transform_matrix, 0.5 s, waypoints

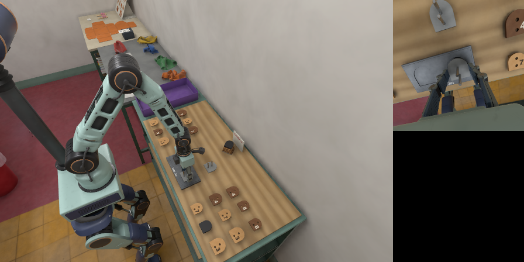R 399 -53 59, 0 0 -100, -1 -100 0, 58. Base. Camera 216 -611 995, 28 62 -73, 90 -44 -3
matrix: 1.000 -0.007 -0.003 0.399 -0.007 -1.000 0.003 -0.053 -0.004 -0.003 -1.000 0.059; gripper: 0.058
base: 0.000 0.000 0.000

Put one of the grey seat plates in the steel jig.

matrix: 1.000 -0.007 -0.003 0.401 -0.007 -1.000 0.004 -0.050 -0.003 -0.004 -1.000 0.052; gripper: 0.047
